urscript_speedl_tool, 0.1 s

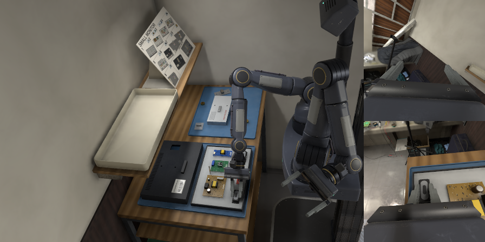R 16 1329 992, -18 70 -69, -97 0 26, 23. L 207 998 705, -87 8 -48, -47 -35 81, 110. Base. Camera 1370, -11 65 76, 98 17 0

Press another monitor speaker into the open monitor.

speedl(in_tool([-0.004, -0.001, 0.003, 0.00, 0.00, 0.00]), a=5) # right
rq_move(163) # right
speedl(in_tool([0.000, 0.000, 0.000, 0.00, 0.00, 0.00]), a=5) # left
rq_move(0) # left
set_base([0.000, 0.000, 0.00])
